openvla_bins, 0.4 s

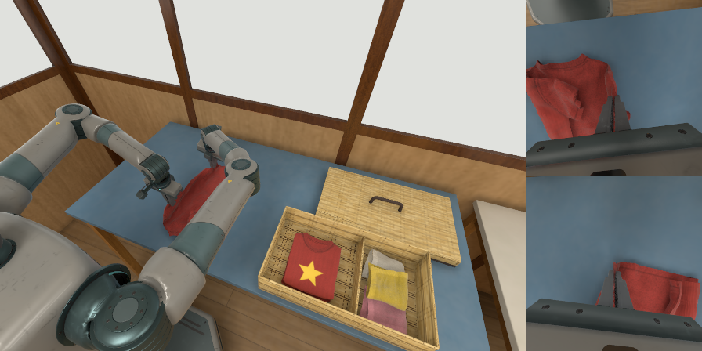R -252 -55 1202, -15 43 89, 91 42 -5, 4. L -385 111 999, -11 54 84, -91 -39 12, 4. Base. Camera 1658, 1 -69 -72

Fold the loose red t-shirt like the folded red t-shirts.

139 133 127 139 108 144 0 156 141 125 136 114 140 0 128 128 128
